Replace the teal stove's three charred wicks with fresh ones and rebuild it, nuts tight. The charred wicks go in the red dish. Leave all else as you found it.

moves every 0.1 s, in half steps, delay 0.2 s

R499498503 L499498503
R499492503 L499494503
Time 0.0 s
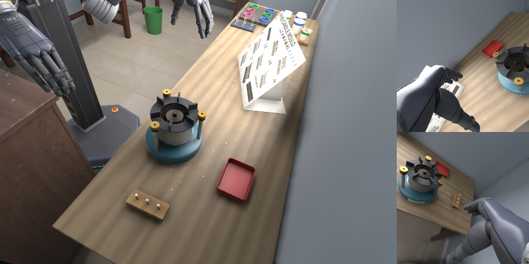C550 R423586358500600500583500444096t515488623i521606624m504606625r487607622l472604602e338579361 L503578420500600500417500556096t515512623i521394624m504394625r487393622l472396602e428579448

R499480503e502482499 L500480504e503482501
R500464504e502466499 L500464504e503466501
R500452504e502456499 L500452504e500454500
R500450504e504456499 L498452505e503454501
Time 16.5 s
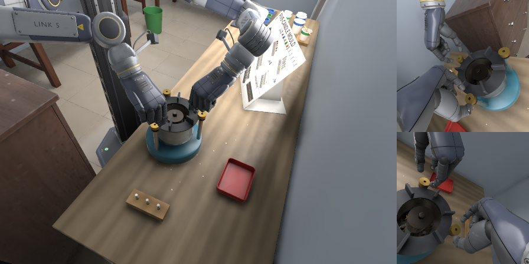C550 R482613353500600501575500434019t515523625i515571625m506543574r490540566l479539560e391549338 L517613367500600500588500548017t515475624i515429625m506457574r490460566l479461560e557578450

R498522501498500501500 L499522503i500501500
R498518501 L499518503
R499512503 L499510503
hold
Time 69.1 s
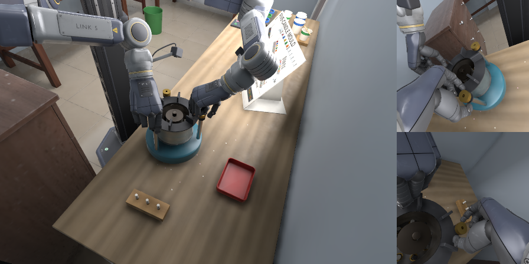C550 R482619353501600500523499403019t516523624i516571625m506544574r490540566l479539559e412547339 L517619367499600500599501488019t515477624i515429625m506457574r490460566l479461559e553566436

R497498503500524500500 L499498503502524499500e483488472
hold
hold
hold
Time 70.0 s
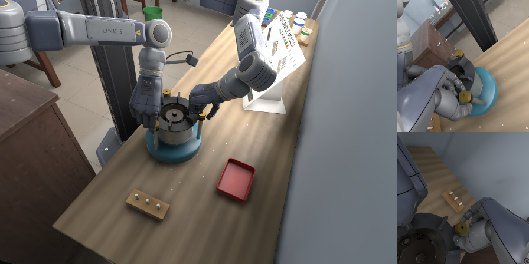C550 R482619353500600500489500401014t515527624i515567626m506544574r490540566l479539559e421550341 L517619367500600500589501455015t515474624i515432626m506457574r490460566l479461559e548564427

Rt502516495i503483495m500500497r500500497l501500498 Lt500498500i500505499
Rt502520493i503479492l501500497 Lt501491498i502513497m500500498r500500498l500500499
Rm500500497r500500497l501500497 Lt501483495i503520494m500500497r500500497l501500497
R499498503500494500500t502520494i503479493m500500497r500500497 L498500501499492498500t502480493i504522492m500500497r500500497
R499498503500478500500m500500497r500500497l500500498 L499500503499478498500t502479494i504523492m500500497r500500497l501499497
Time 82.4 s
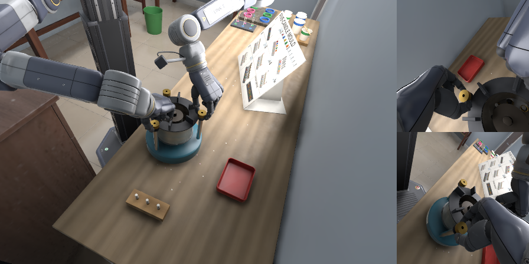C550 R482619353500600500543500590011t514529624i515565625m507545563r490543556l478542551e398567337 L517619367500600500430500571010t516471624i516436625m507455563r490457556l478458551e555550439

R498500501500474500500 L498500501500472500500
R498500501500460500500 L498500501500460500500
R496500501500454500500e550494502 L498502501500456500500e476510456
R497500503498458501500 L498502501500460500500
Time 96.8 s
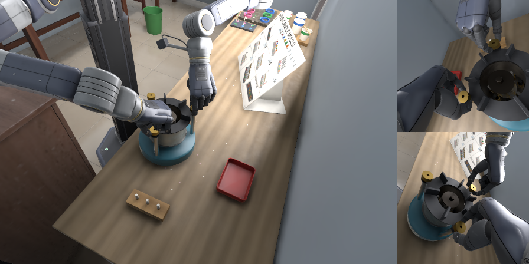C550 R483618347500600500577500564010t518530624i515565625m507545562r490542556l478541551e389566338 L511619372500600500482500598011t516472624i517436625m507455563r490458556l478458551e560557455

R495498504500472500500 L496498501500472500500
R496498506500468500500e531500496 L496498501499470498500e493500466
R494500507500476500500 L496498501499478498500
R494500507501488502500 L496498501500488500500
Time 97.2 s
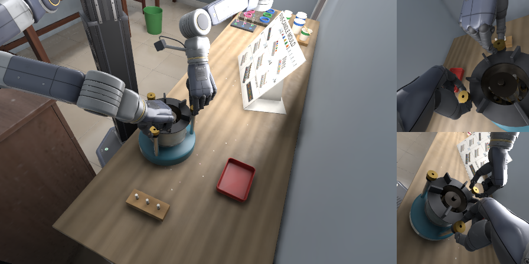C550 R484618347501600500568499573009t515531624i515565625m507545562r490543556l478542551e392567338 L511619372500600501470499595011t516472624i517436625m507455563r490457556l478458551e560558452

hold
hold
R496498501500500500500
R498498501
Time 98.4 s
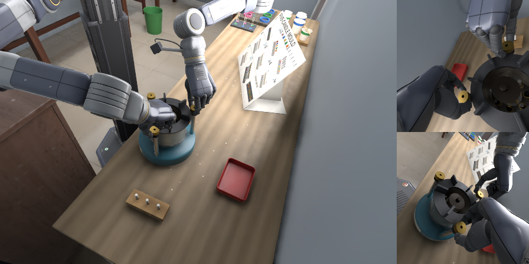C550 R483618347500600500560500580012t515529624i515567626m507545562r490543556l478542551e395566337 L510619372500600500460500592011t516471624i517436625m507455563r490457556l478458551e559558449

R495498504500528500500
R497498503500526500500t500498500m500499504r500498502l500499502
R497498503500516500500t500498500m500498507r500498506l500499503e487490501
R498498501m500498507r500500505l501497504 Lt504482494i501515495
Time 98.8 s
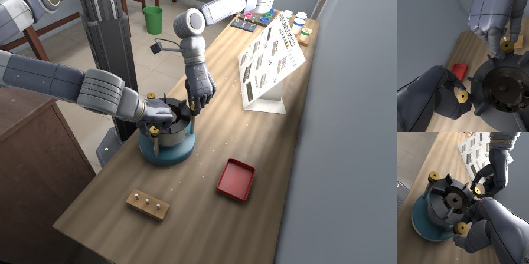C550 R483618348500600500572500570017t515526624i515570626m507545563r490543556l478541551e391566338 L510619372500600500460500592011t515471624i517436625m507455563r490457556l478458551e559558449

Rm499500506r500500503l501499505
Rm499501505r500500502
Rr500500502l500500503
Rr500500502
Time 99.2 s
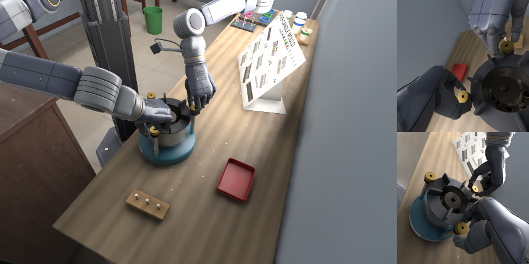C550 R483618348500600500575500566018t515524624i515571626m506543571r490541562l479539557e389565338 L510619372500600500460500592011t517471624i515436624m507455563r490457556l478458551e559558449

Rt500503501i500495500m500500501r500499503l500500502
Ri500494500
R501500502t500504500i500494500
Rt500501499i500498499
Rt500506498i501493498l500500499
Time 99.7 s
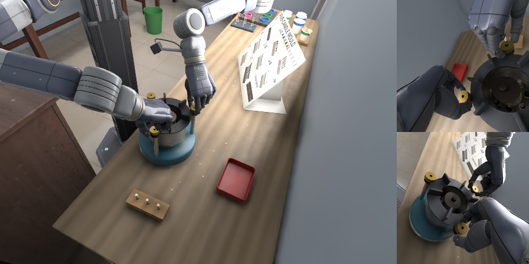C550 R483618348500600500575500566015t515526625i515568626m506543574r490540565l478539560e389565338 L510619372500600500460500592011t517471624i515436624m507455563r490457556l478458551e559558449

Rt501513497i502488497m500500497r500500497l501500497
Rt501511497i502489497
R498498501t500511497m500500497r500500497l501501497
Ri501489497m500500497r500500497l501500498
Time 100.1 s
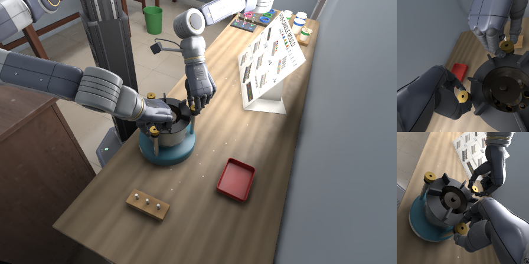C550 R483618348500600500575500566011t516528624i516565625m506543572r490540564l479539558e389565338 L510619372500600500460500592011t517471624i515436624m507455563r490457556l478458551e559558449

Rt500512497m500500497l500500498
R498494501t501512497i501488497m500500497r500500497l500500498 L498496501t501482495
R498492501m500500497l500500498 L498492501
R498490501t501513497i502486496m500500497r500501497l500501498 L496490501
R498488501t501515496i502484495m500500497l500501498 L496490501
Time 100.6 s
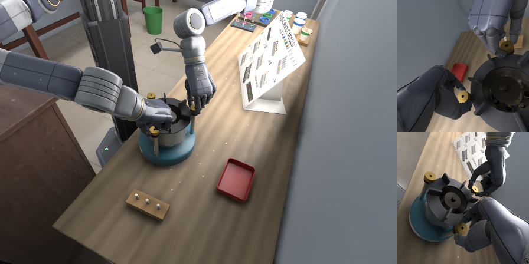C550 R483618348500600500575500566011t515528624i515565625m506544568r490540560l479540555e389565338 L510618372500600500460500592011t517471624i515436625m507455563r490457556l478458551e559558449

R500486500t501517495i503482494l500501498 L499490503
R497504503t501518494i503481493m500501498r500501499 L499502503
Rt501520494i503480493l500501499
Rt502520494m500501499r499501499
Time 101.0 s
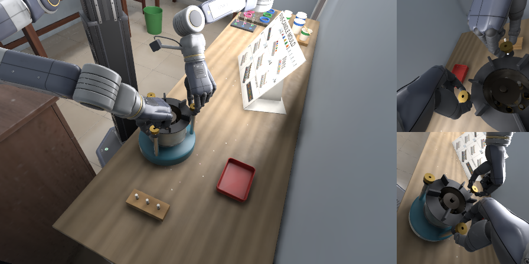C550 R483616348500600500575500566010t516529624i515565625m506544564r490541557l478541552e389564338 L510616372500600500460500592011t516471624i515435625m507455563r490457556l478458551e559557449

hold
hold
Rr500502499
R500498500t501515496i502485496 L501496502
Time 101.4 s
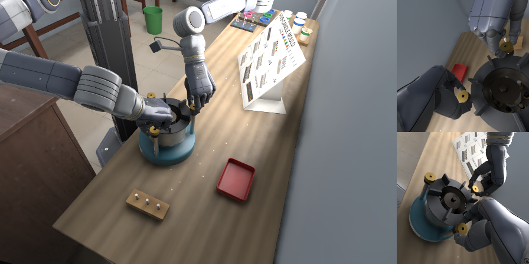C550 R483618348500600500575500566011t515529624i515564625m506545563r490542556l478542551e389565338 L510617372500600500460500592011t516471624i515435625m507455563r490457556l478458551e559558448

R500494500t501509498i502491498 L501492502
R500490500t500508498 L499490503
R499488503 L499490503
R499488503i501490497 L499490503
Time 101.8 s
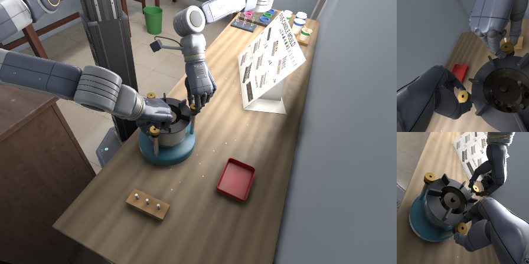C550 R483617348500600500575500566011t516529624i515565626m506545563r490543556l478542551e389565338 L510617372500600500460500592011t516471624i515435625m507455563r490457556l478458551e559557449

Lt500482494
hold
L498498501
hold
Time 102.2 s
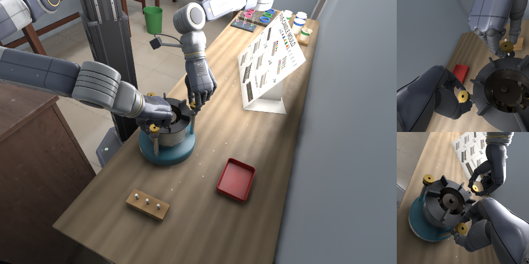C550 R483615348500600500575500566011t515528624i515565625m506545563r490543556l478542551e389564338 L510615372500600500460500592010t516471624i515435625m507455563r490457556l478458551e559556449

hold
R499480503 L499478503
R499460503t502510498i501491498 L499456503
R499448498e504472499 L507450502e502472510
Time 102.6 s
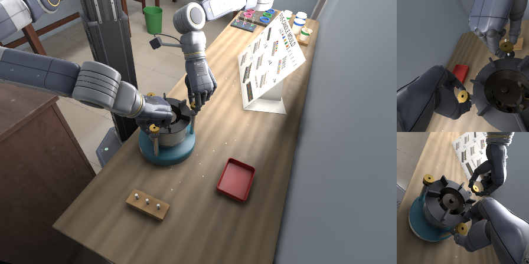C550 R483615348500600500575500566012t515528624i515565625m506545563r490543556l478542551e389564338 L510615372500600500460500592010t515470624i515435625m507455563r490457556l478458551e559556449

R501446491e506470500 L520454501e503474518
R504462477500502500500i501489497e510482498 L546466497500502500500e508486538
R506484461t501512497i502487496e516496498 L571478494e511498549
R507512452500502500500t501514496i503485495e519510499 L593490491e511510556
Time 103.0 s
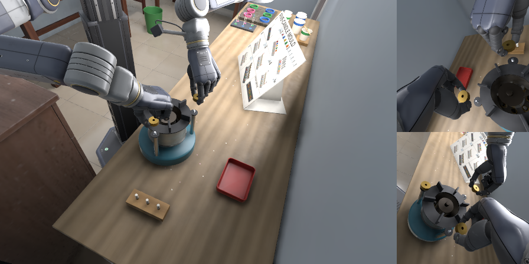C550 R483606347500600500575500566011t516529624i515565626m506545563r490543556l478542551e390559338 L512605372500600500460500592010t515470624i515435625m507455563r490457556l478458551e559551451

R506540450500504500500t501516495i503484495e520524501 L603498490e507512551
R505566457500504500500t501518494i502482494e519538499 L606508491500502500500e506520543
R504584466500504500500t501520493i502481493e515544500 L604516491e508526536
R501596476498506501500e512548504 L600528491497502499500e502528527
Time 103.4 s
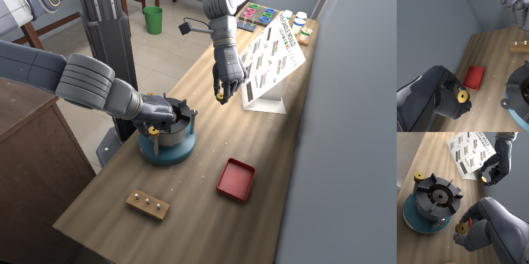C550 R485608337500600500576500565011t516529624i516564625m506545563r490543556l478542551e393561337 L531603370500600501461499592010t515470624i515435625m507455563r490457556l478458551e561552463

R500598485497506499500e509550505 L598538492
R499596492499504498500e509550507 L590550493499502498500
R500594494500504500500e513550510 L581564492
R499586496498504501500e513544510 L568576493
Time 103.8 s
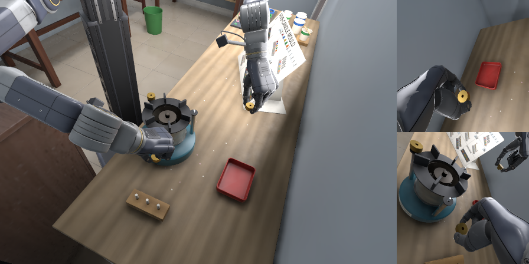C550 R486628330500600500579500562010t516529624i515564625m506545563r490543556l478542551e395571338 L554609367500600500462500593010t515470624i515435625m507455563r490457556l478458551e562558469

R497576499498504501500e513540510 L556586495499502498500
R498564501e513534510 L542594497
R498552501499502498500e512526508 L532598498
R498538501e509522507 L519594499498502501500
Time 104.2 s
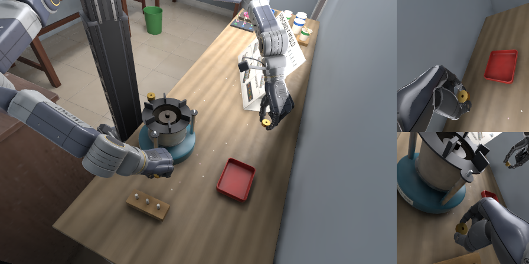C550 R486648329500600500581500559010t516529624i515564625m506545563r490543556l478542551e397581340 L570626366500600501464500593010t515470624i515435625m507455563r490457556l478458551e561568469

R498526501 L511584500
L504570500
R499500503 L501558502499500498500
L499542503
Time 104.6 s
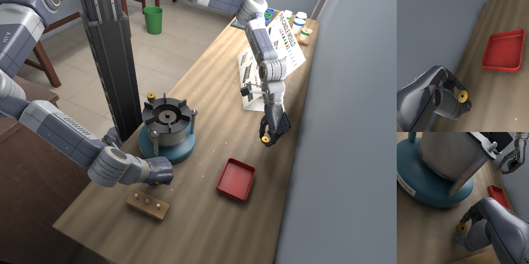C550 R486657329500600500581500559010t516529624i515564625m506545563r490543556l478542551e399586342 L576647365499600500465500594010t515470624i515435625m507455563r490457556l478458551e559580467

L498528501e496510489
L498514501
hold
hold
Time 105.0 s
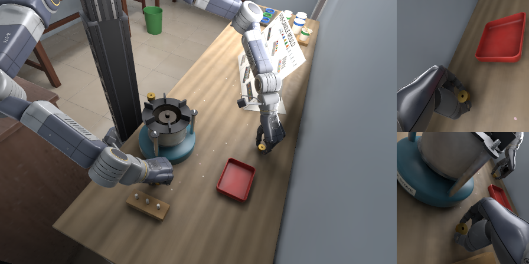C550 R486657329500600500581500559010t516529624i515564625m506545563r490543556l478542551e399586342 L576657365500600500465500594010t515470624i515435625m507455563r490457556l478458551e557585465

hold
hold
hold
L497496499
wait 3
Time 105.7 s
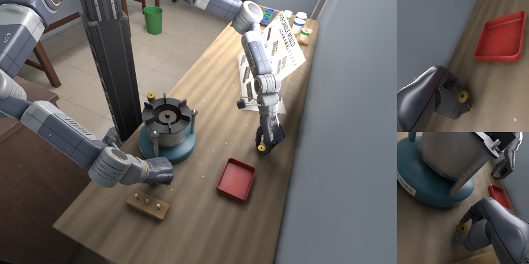C550 R486657329500600500581500559010t516529624i515564625m506545563r490543556l478542551e399586342 L576658365500600500465500594010t515470624i515435625m507455563r490457556l478458551e557585465

R498500501t501510498i502490498 Lt501491498i501508498
Rt500501500i500499500 Lt501500500i500501500
Rt500499500i500501500 Lt500502500i500499500
R498496501t500498500i500502500 L499496503t500502500i500498500
R498482501t500497500i500503500 L499482503t500503500i500497500
R498462501t500495500i500505500m500500502r500499502l500499501 L498462501t500503500i500496500
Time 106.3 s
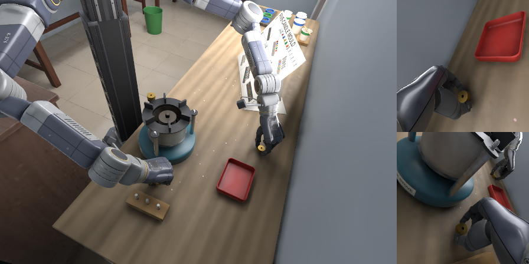C550 R486657329500600500581500559013t516528624i515566626m506545563r490543556l478542551e399586342 L576658365500600500465500594013t515472624i515434625m507455563r490457556l478458551e557585465

R497440503500502500500m500499506r500496504l500500503 L496442501500504500500i500499500
R497422503500506500500r500499505l500499503e487460488 L495426504500510500500t500503500i500499500m500501505r500501502l500501501
R498408505500508500500m500500506r500499503l501498506e482450488 L492412507500520500500i500499500m500502507r500502506l501502505
R496400512500508500500m500500506r500501504e480446488 L486404514500528500500t500502500m500502507r500502504l500502504
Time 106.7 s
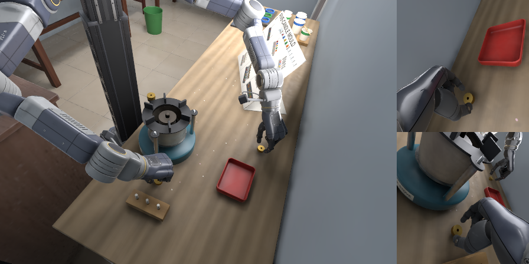C550 R486650329500600500581500558019t515523624i515571626m506544565r490541558l478541552e397583341 L576650365500600500466500594018t515475624i515430625m507455563r490457556l478458551e558582466

R495398519500510500500m500500502l500500503e479448491 L478406521500532500500i500499500m499500506r500503504l501502505
R495400526500512500500m500500502r500500503l500500502e476446494 L472412528500534500500r500502504l501501504
R493406537502512499500m500500502r500500502e475446497 L465422537500536500500m500500502l501500504
R491412549502512499500e472446500 L459432544501536502500m500499502r500500502l500500502
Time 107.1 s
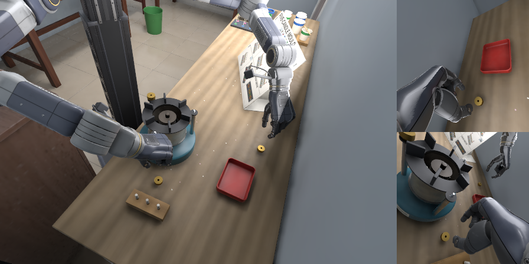C550 R485629331500600499585500553021t515522624i515572626m507544572r490541563l478539558e391571338 L573631367501600500484500599020t515478624i515429625m506457571r490460561l478461555e561573471

R487426561500512500500r500499501 L453444549501536502500r500500502l500500501
R486442574500512500500r500499501 L448454553500536500500r500499501
R484460586502512499500r500499501e475460508 L445466558500534500500r500499501e494496539
R483478593500512500500e478458509 L444474561501534502500e492498540
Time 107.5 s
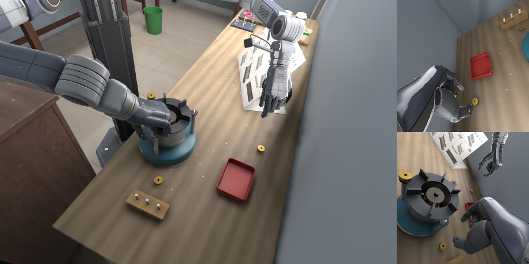C550 R484610341500600499590500544021t515522624i515572626m507544574r490541565l478539559e385559338 L565615376500600499512500599020t515478624i515428625m506456574r490461565l478461559e561569479

R480492598500512500500e484462508 L441480562501534502500e490504540
R481500600502512499500e492462507 L438486565503534501500e489508539
R483504593502512499500 L436494566503534501500e487514537
R483508584503510501500e509480501 L436500566501534502500e485514538
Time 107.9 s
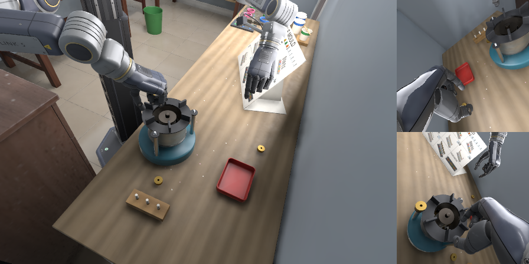C550 R480604361500600499593500536021t515522624i515572626m507544574r490540566l478539559e380550340 L553609389500600499537501593021t515478624i515428625m506456574r490460566l479461559e559569489

R485514572503506501500e513506495 L442504561500528500500e483514534
R490518556500504500500e517508493 L451510551500522500500e485514532
R493526533500504500500e517504495 L461520539501518502500
R495530515 L473526525503514501500
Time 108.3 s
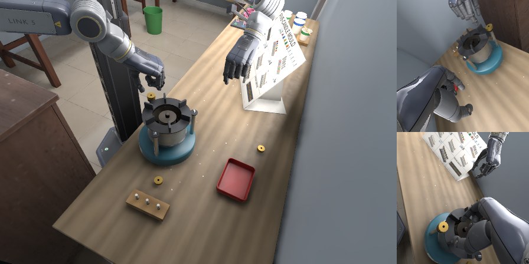C550 R477606380500600500596500529021t515522624i515572626m507544574r490540566l478539559e381545341 L539609404501600499559500581021t515478624i515428625m506456574r490460566l479461559e555572499

R498520505 L487518511
hold
hold
hold
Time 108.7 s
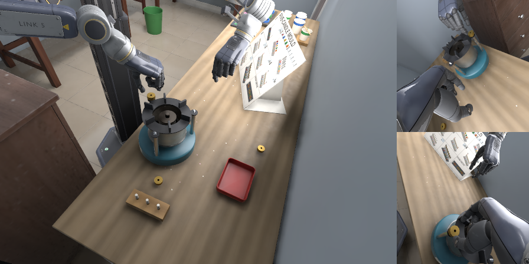C550 R476612384500600500596500528021t515522624i515572626m507544574r490540566l478539559e383546340 L534613409500600500567500575021t515478624i515428625m506456574r490460566l479461559e553575502

R496510500t500501500i500499500
R496520500
R496524501
R498524501
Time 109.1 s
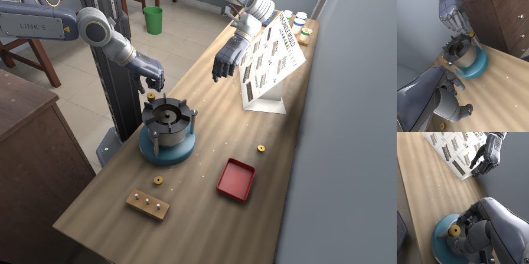C550 R476613384500600500596500528020t516523624i515572626m507544574r490540566l478539559e383546340 L534613409500600500567500575021t515478624i515428625m506456574r490460566l479461559e553575502

R498520501
R498516501
R498510501
Re504496500
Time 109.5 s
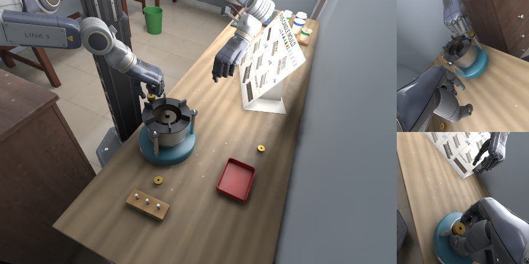C550 R476618384500600500596500528019t516523624i515571626m507544574r490540566l478539559e384550339 L534613409500600500566500575021t515478624i515428625m506456574r490460566l479461559e553575502

hold
hold
Rt499503500i500495500
Rt499504500i500494500
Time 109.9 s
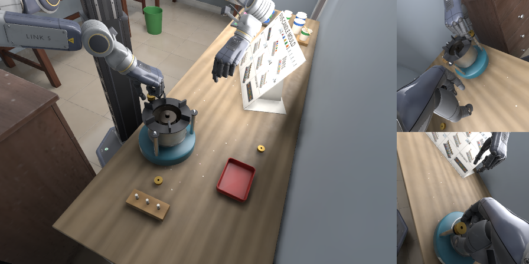C550 R476619384500600500596500528019t516523624i515571626m507544574r490540566l478539559e384550339 L534613409500600500566500575021t515478624i515428625m506456574r490460566l479461559e553575502

Rt500504500i500494500
Rt500504500i500495500
Rt500504500i500499499
Rt501506499i501492498m500500499
Rt501513496i502484495m500500497r500500497l501500498
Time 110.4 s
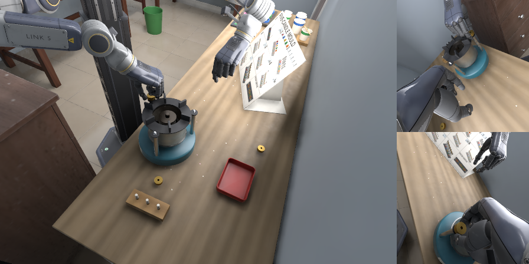C550 R476619384500600500596500528012t515527625i515566626m507544574r490540566l478539559e384550339 L534613409500600500566500575021t515478624i515428625m506456574r490460566l479461559e553575502

Rt502519494i503479493
R496498501500498500500m500500497r500500497l501501497
R496498501500488500500t502519494i504479493m500500497r500500497
R498498501500474500500m500500497r500500497l500500498
R498498501499468498500m500500497r500500497l500500498
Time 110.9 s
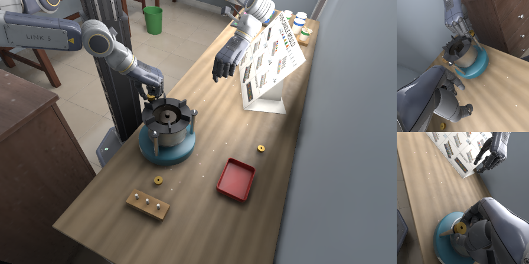C550 R476619384500600500596500530010t515529624i515565625m507544571r490540562l479540556e384550339 L534613409500600500566500575021t515478624i515428625m506456574r490460566l479461559e553575502

R496500501499466498500
R496500501500464500500m500500497r500501497l500501498
R496498501500464500500e512526497 Le501502497
R496498501500464500500m500500497l500501498
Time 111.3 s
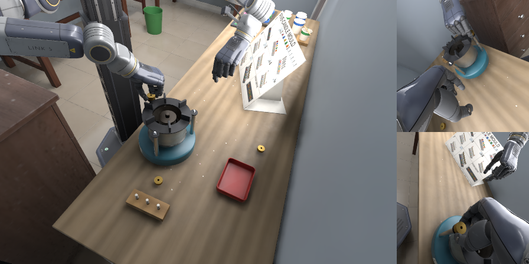C550 R476619384501600500586500551010t515529624i517564626m507544567r490540559l479540554e384554339 L534613409500600500566500575021t515478624i515428625m506456574r490460566l479461559e553575502

R496498501500464500500
R496498501500464500500m500501498r500501499l500501498
R496498501500464500500
R496500501500466500500e525512497
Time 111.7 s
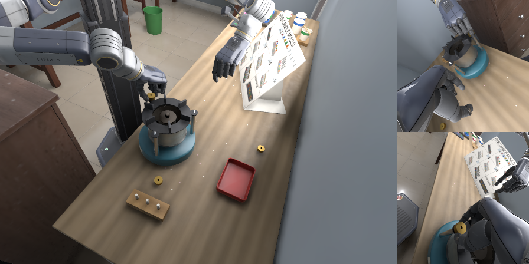C550 R476619384500600500569500573010t515529624i517564626m507544564r490541557l478541552e386560338 L534613409500600500566500575021t515478624i515428625m506456574r490460566l479461559e553575502

R496500501500470500500r499501499
R496498501498482501500
hold
R496500501500498500500
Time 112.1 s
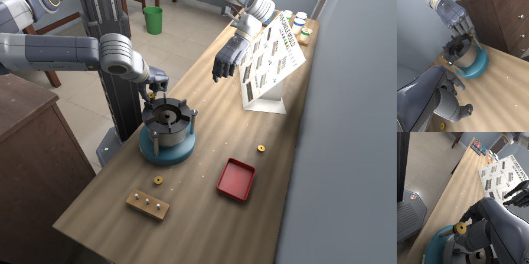C550 R476619384501600500550499587011t515529624i517564626m507545563r490542556l478542551e391564337 L534613409500600500566500575021t515478624i515428625m506456574r490460566l479461559e553575502

hold
hold
R496498501500484500500t503519494r500501500
R496498501498464501500
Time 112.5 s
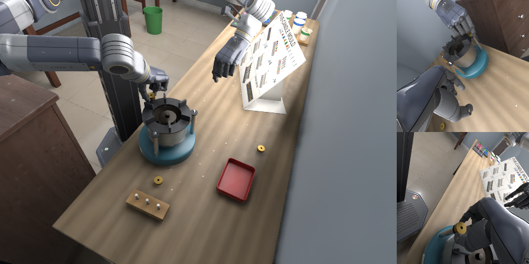C550 R476619384500600500548499588011t515529624i517564626m507545563r490542556l478542551e392564337 L534613409500600500566500575021t515478624i515428625m506456574r490460566l479461559e553575502

R496500501498444501500t503520494i502478492e553506498
R496500500500428500500
R497498499500420500500e579504505
R497500499500422500500
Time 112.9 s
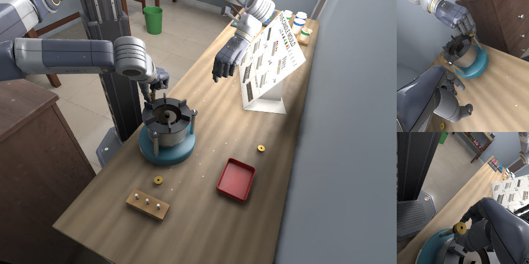C550 R476619384500600500518500598011t516529624i515564625m507545563r490543556l478542551e399566337 L534613409500600500566500575021t515478624i515428625m506456574r490460566l479461559e553575502

R496500500500436500500e566492510
R496500500498456501500
R496500500498476501500
hold
